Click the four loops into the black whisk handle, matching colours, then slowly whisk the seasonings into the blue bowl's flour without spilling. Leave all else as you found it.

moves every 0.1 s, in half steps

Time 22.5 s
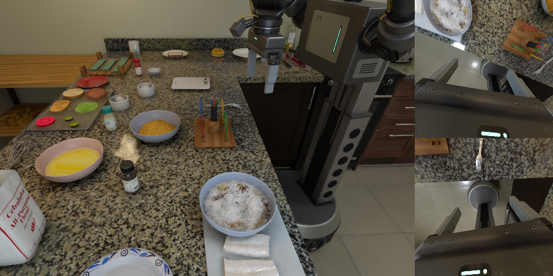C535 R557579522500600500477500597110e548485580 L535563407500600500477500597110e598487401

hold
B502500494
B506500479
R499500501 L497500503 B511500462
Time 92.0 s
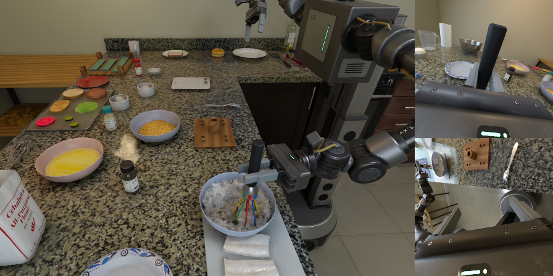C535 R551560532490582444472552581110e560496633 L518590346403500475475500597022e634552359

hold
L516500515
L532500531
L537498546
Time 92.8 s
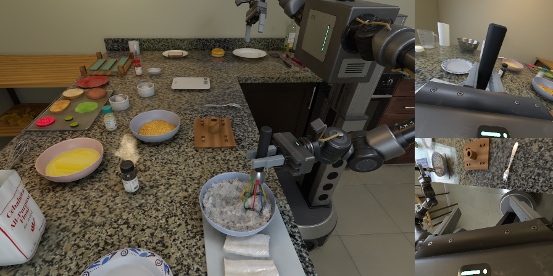C535 R551560532490582444472551581110e560496633 L524589360403500475475501597022e637551359

L468496551
L457496539
L449498527
L443498513
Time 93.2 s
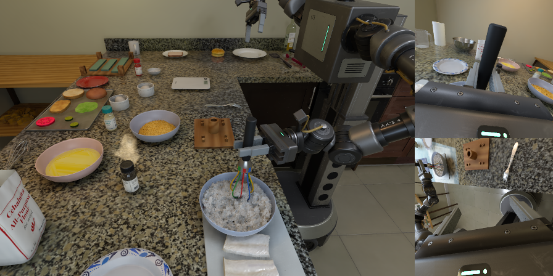C535 R551560532490582444472551581110e560496633 L516589368403500475475501597022e629555360

L442500502
L443498486e463508505
L449498473e468498503
L458498460
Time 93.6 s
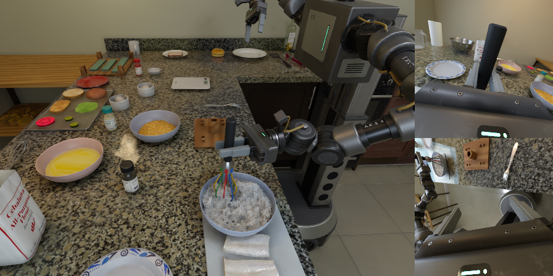C535 R551560532490582444472551581110e560496633 L505589366403500475475500597022e622557361

L467500452
L481500446
L494500441
L509498441
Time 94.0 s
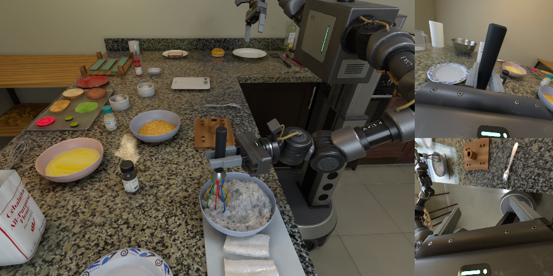C535 R551560532490582444472552581110e561496633 L500589355403500475475500597022e620557361

L522498445
L534498453
L544500459
L551500473
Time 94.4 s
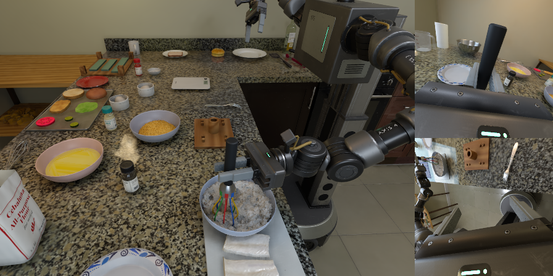C535 R551560532490582444472552581110e560496633 L506589346403500475475500597022e626555360

L557500484
L559498499
L557498511
L552498525
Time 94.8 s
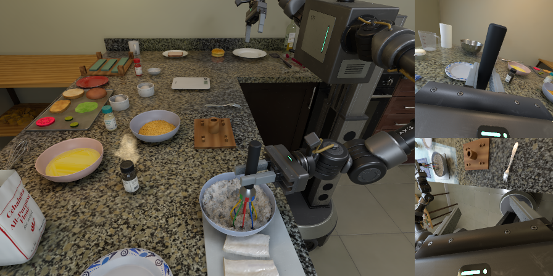C535 R551560532490582444472552581110e560496633 L517589344403500475475500597022e635552359

L547498537
L537500549
L524500554
L509500559
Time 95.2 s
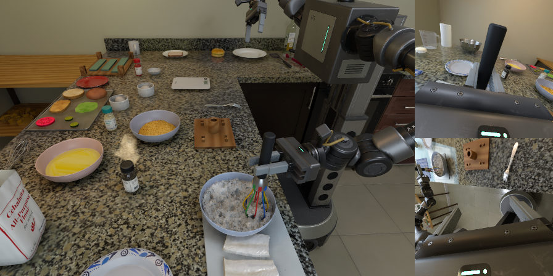C535 R551560532490582444472551581110e560496633 L525589353403500475475501597022e639550359

L496500558
L482500556
L469500553
L459500543
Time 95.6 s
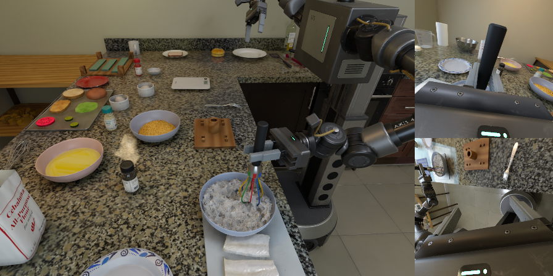C535 R551560532490582444472551581110e560496633 L523589364403500474474501597022e635552359

L450498535
L445498520
L441498506
L443498489e461506505
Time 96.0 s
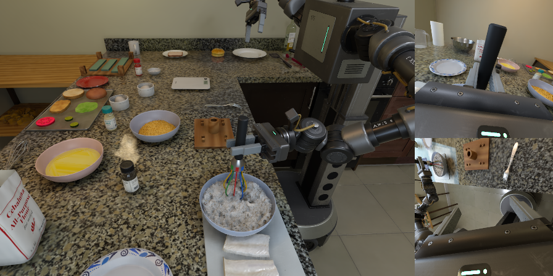C535 R551560532490582444472551581110e560496633 L512589368403500475475501597022e626557360

L446500479
L456498466
L462500455
L474498448
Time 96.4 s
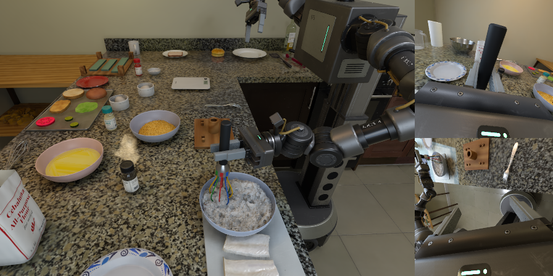C535 R551560532490582444472552581110e560496633 L502589362403500475475500597022e621557361

L487498443
L504500442
L515498441
L528500447
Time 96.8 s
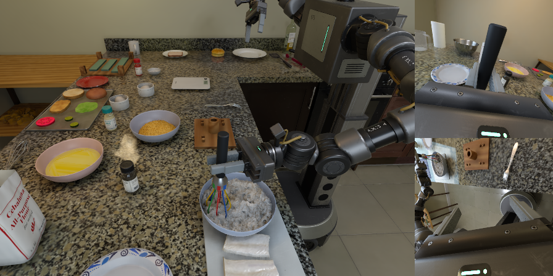C535 R551560532490582444472552581110e560496633 L501589351403500475475500597022e622556360

L539498457
L549498469
L555498480
L559500494
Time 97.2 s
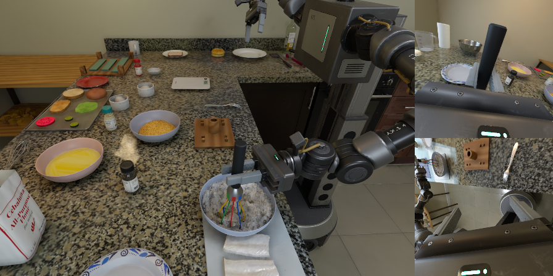C535 R551560532490582444472552581110e560496633 L510589344403500475475500597022e629554359

L558500504
L556498518
L550498531
L541500544
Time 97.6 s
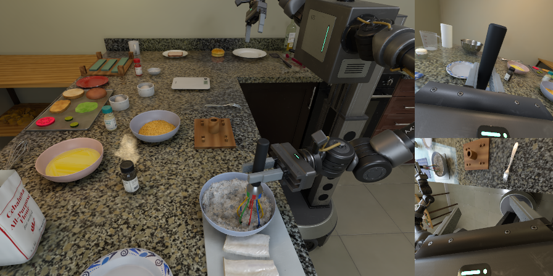C535 R551560532490582444472552581110e560496633 L521589347403500475475500597022e637550359

L530500551
L515500556
L504500552
L499500537
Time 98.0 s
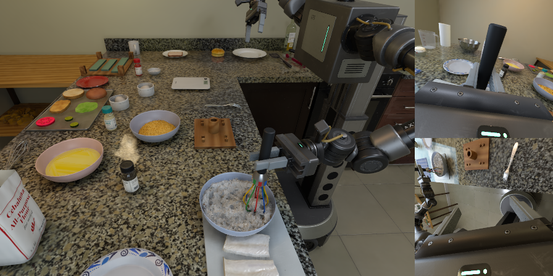C535 R551560532490582444472552581110e560496633 L525589357403500475475501597022e638550359

hold
L500500503
hold
hold
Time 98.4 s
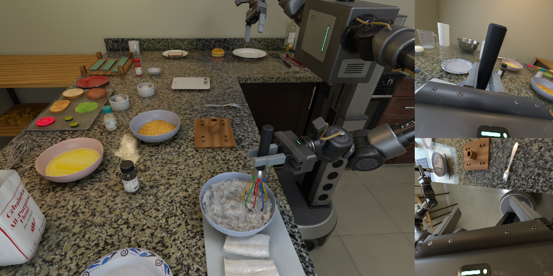C535 R551560532490582444472551581110e560496633 L525589359403500475475501597022e638550359

hold
hold
L500498503
hold
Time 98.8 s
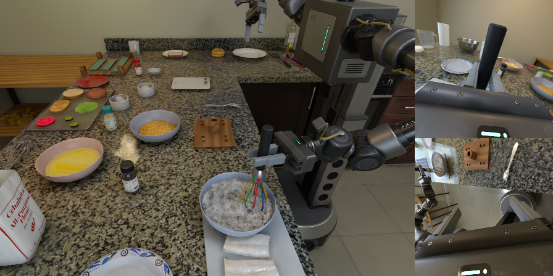C535 R551560532490582444472552581110e560496633 L525589359403500475475501597022e638550359

hold
hold
hold
hold
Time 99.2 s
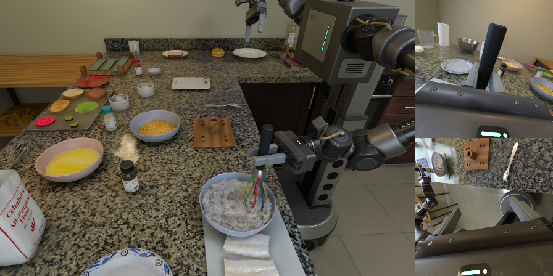C535 R551560532490582444472551581110e560496633 L525589359403500475475501597022e638550359

hold
L493498520
L481498539
L466500547
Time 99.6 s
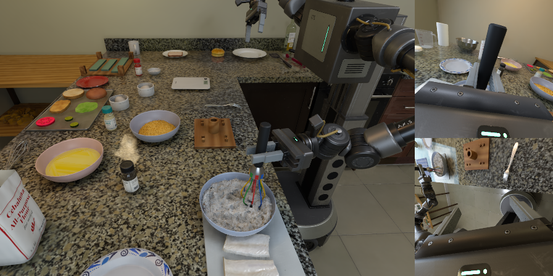C535 R552560532490582444472551581110e560496633 L524589363403500475475501597022e636551359

L456498541
L448498529
L443498516
L441500501e455512505
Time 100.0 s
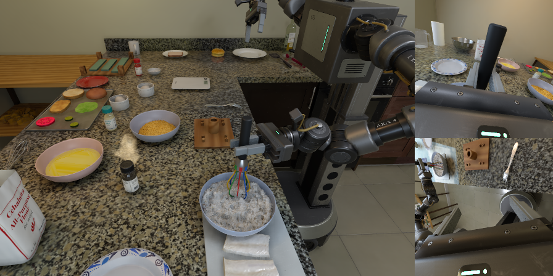C535 R551560532490582444472552581110e560496633 L514589369403500475475501597022e628556360

L444500488e461506505
L449498473e468500503
L457498464
L466498454
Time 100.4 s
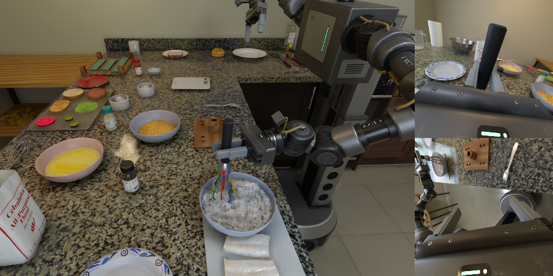C535 R551561532490582444472551581110e561497633 L503589364403500475475500597022e621557361

L478498446
L492500442
L505500443
L519500445
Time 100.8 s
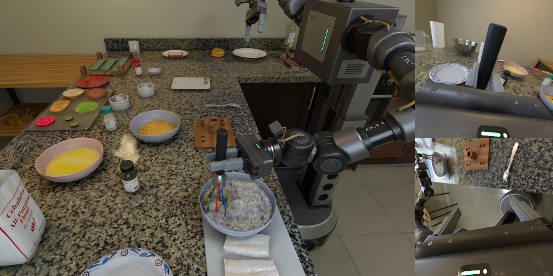C535 R551560532490582444472552581110e561496633 L501589353403500475475500597022e621556360

L531498450
L543498458
L551498467
L556500483
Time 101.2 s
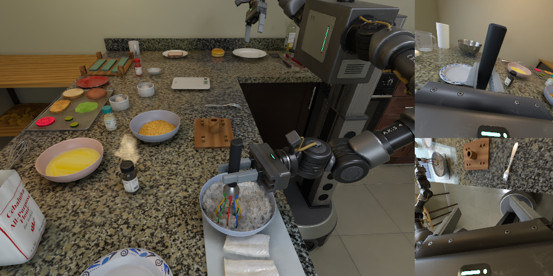C535 R551560532490582444472552581110e561496633 L508589344403500475475500597022e628554359

L559498497
L559498512
L555498522
L546498536
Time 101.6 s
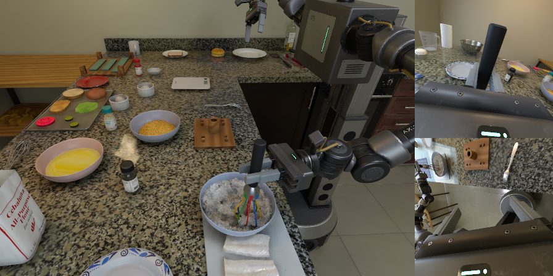C535 R551560532490582444472552581110e561496633 L520588346403500475475500597022e636551359

L538500545
L524500554
L513500557
L498500560
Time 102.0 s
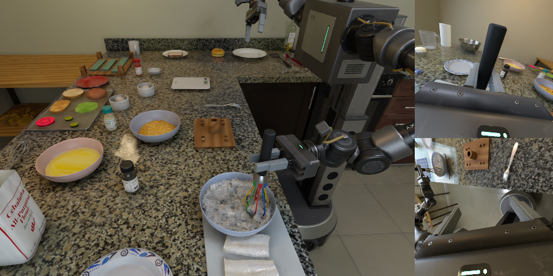C535 R551560532490582444472551581110e561496633 L525588355403500475475501597022e639550359

L486500557
L472500553
L462500546
L450498535
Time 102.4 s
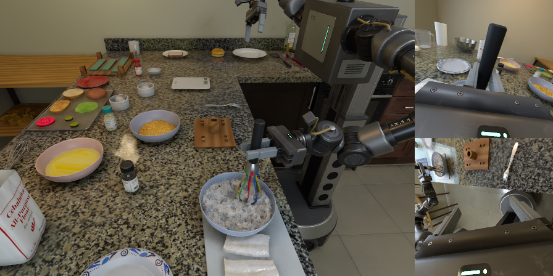C535 R551560532490582444472551581110e561496633 L521589366403500475475501597022e633553359

L445498523
L442498508
L443498495e458508505
L446500479
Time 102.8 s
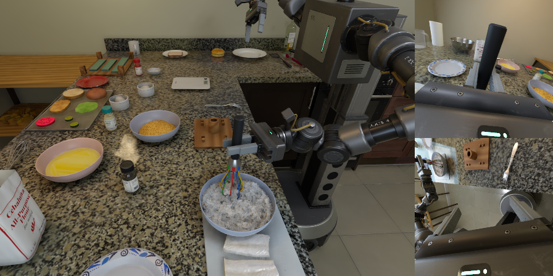C535 R551560532490582444472551581110e560496633 L510589368403500475475501597022e625557360

L450498469
L461500457
L472498451
L488500444
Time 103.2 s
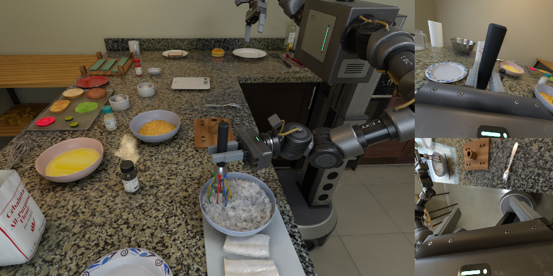C535 R551560532490582444472552581110e560496633 L501589360403500475475500597022e620557361

L499498441
L514500443
L525500448
L539502457
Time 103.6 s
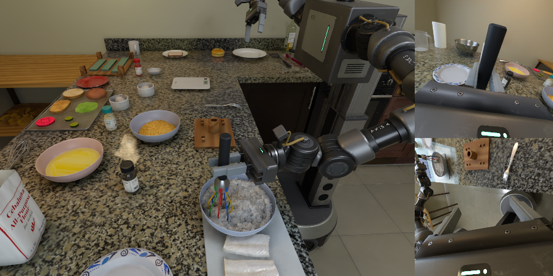C535 R551560532490582444472552581110e560496633 L503589349403500475475500597022e623556360

L549502469
L556504488
L555504504
L551504524
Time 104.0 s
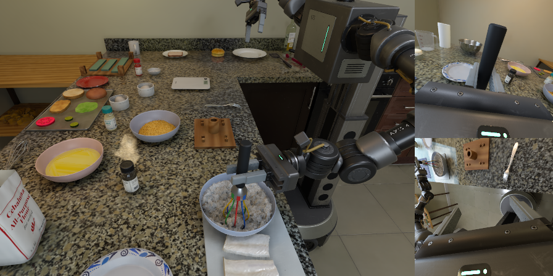C535 R551560532490582444472551581110e560496633 L513590346403500475475500597022e631553359

L539502540
L517502550
L496500553
L478498537
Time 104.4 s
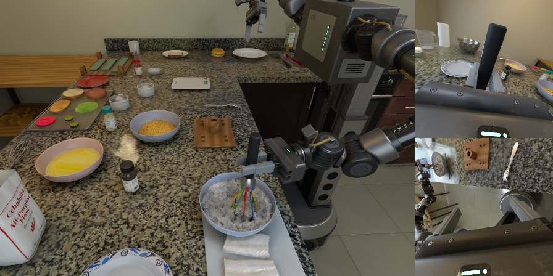C535 R552560532490582444472552581110e560496633 L517590354403500475475501597022e633553359

L470492516
L476478503
L489462498
L500456500
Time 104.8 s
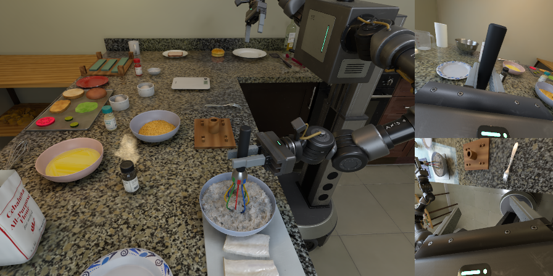C535 R551560532490582444472551581110e560496633 L513586356403500475475500597022e631553359

L501452501
L500454503
L500458500
L500474500
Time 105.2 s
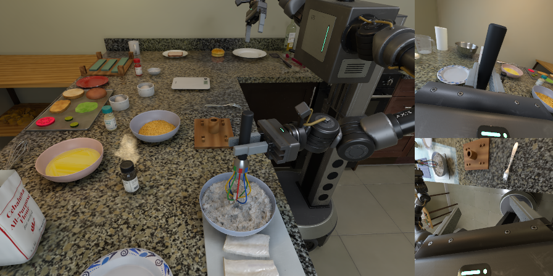C535 R551560532490582444472552581110e560496633 L513578356403500475475501597022e635550359

L500488500
hold
hold
hold
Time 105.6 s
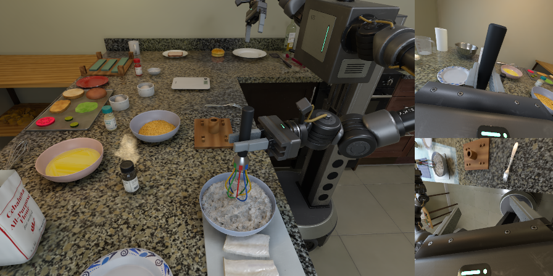C535 R551560532490582444472551581110e560496633 L513576356403500475475500597022e635549359

hold
L500488508494502498500
L498478520487502497500
L494480543473506494500
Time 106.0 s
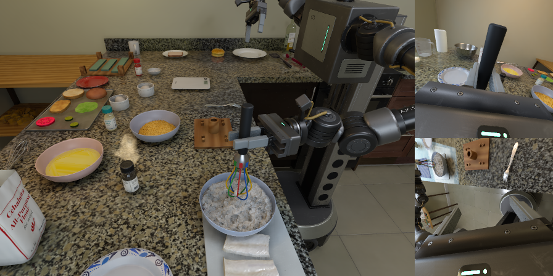C535 R551560532490582444472551581110e560496633 L513574358403500475475505597022e636548359

L489488563460510491500
L486496579448512489500
L486498582443512489500
L490500580440512489500
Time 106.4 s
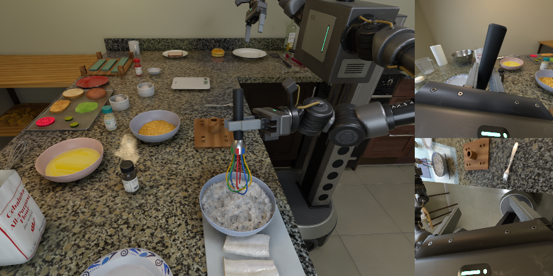C535 R551560532490582444472552581110e560496633 L510573372402500483484537591022e633550359

L493502574440512492500
L498512571440514492500
L503524569439514494500e477510501
L508534563440514495500e476512503
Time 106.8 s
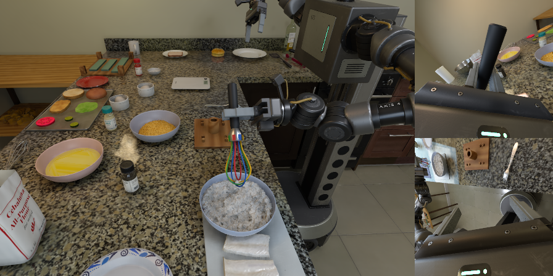C535 R551560532490582444472551581110e560496633 L510576386400500491494572569022e629552359

L510542557439512496500e475518504
L515546543440512498500e483520504
L517546529439512499500e493514502
L519544514441512501500
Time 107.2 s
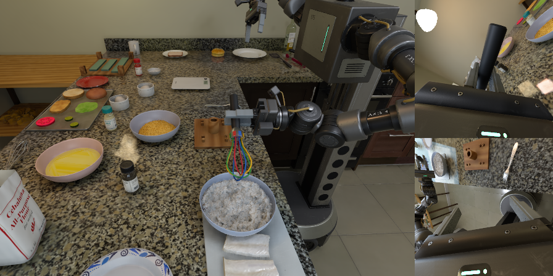C535 R551560532490582444472552581110e560496633 L513584395400500500500594534022e625556360

L522542509439512502500
L522540506439514502500
L520536505438514504500
L514526502439512505500
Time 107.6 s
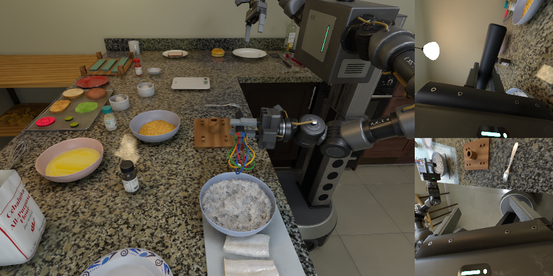C535 R551560532490582444472551581110e560496633 L517592397400500509499600493022e627557360

L508516500438512506500
L502508494435514509500
L501504490428516511500
L502502486426516514500
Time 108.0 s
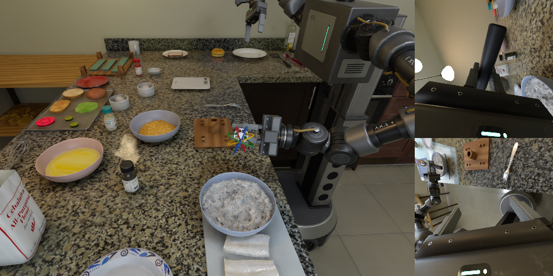C535 R551560532490582444472552581110e560496633 L518595396402500519491587451022e628556360

L501500484427514516500
L500500492430514518500
L495498506433514518500
L489498533439514518500
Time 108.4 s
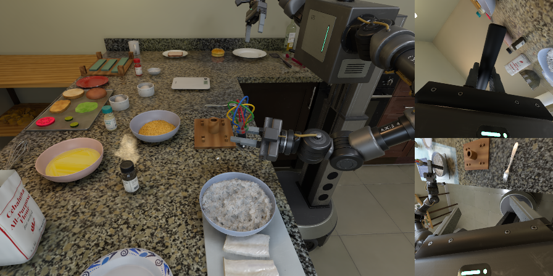C535 R551560532490582444472551581110e560496633 L517595394404500528476552418022e630555359

L482496562447512517500
L477496592457510515500e455512505
L472496609464508513500
L471494616471506512500
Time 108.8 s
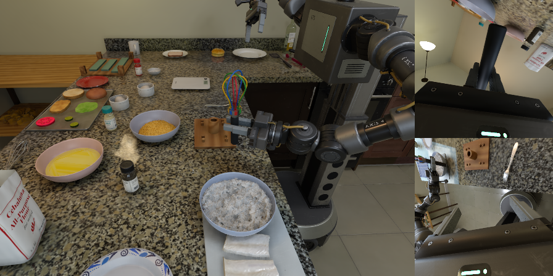C535 R551560532490582444472551581110e560496633 L513594410406500535465520408022e622558361

L471498619475506510500
L473496618481504507500
L471496619485504505500
L473496618489502503500e414534536
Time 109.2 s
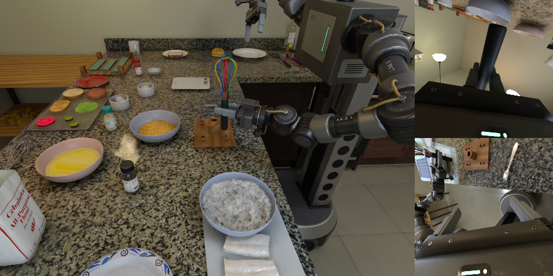C535 R551560532490582444472551581110e560496633 L507594433408500538462505408022e607564365

L473496618493502505500
L474494611495502503500
L477498600
L484506575
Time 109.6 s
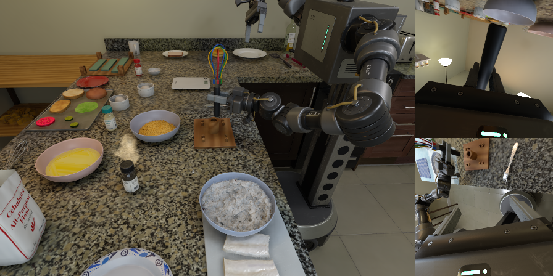C535 R551560532490582444472551581110e560496633 L502593456408500539461500408022e591572374

L491520549
L497530521
L500534508e490518515
L500526500e496510507
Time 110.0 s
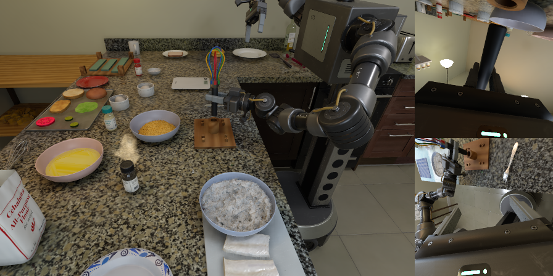C535 R551560532490582444472551581110e560496633 L501598462408500539461500408022e586578380

hold
hold
hold
hold
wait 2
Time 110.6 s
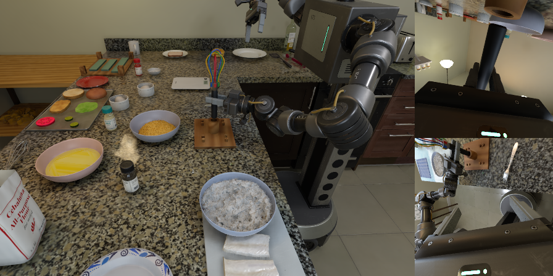C535 R551560532490582444472552581110e560496633 L501600462408500539461500408022e586579380

L501500499
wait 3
L500506500
L500514503
L500520503
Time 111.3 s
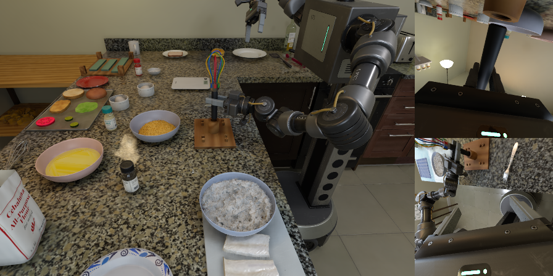C535 R551560532490582444472552581110e560496633 L501601462408500539461500408022e586579380

L501522501
L500526500
L500534500
L501544501
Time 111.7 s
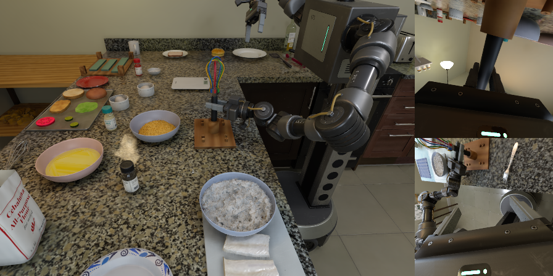C535 R551560532490582444472552581110e560496633 L501607462408500539461500408022e586583382

L500548500
L500546500
L500536500
L501522501
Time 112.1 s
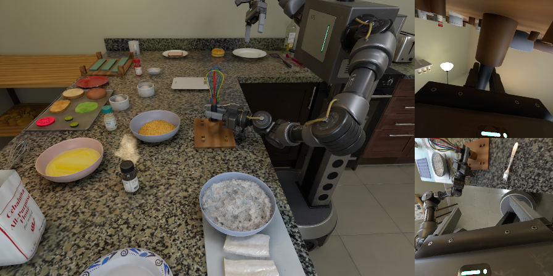C535 R551560532490582444472552581110e560496633 L501616462408500539461500408022e587588384

hold
hold
L500500500499500499527
hold
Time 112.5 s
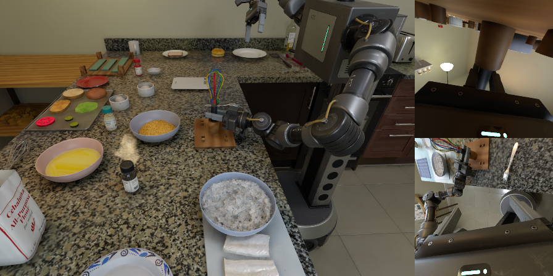C535 R551560532490582444472552581110e560496633 L501617462408500539461500408025e587588385

hold
hold
L504500498500500500530
L514500494e504496496
